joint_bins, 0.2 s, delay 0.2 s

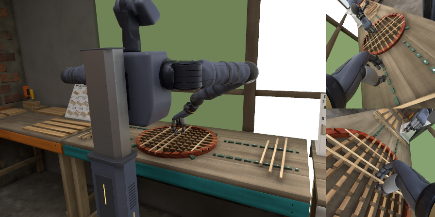R joints 89 30 -119 106 95 -26 -23, 419 -7 829, 0 0 -100, 0 100 0, 22, tips 15 28 125, 23 65 125, 6 65 126, -9 40 63, -21 38 57. L joints 78 77 -90 87 126 -75 -88, 450 400 913, 0 0 -100, 0 100 0, 24, tips 14 -27 124, 24 -66 126, 6 -66 125, -9 -40 66, -22 -39 59. Torso joints 688. Base. Camera -693 -573 1269, 83 50 -23, 50 -86 -4

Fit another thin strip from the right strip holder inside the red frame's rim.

125 128 127 127 126 130 128 60 128 128 128 128 128 128 128 128 127 128 128 129 128 129 129 128 128 128 128 128 128 128 64 128 128 128 128 128 128 128 128 128 128 128 128 128 128 128 128 128 128 128
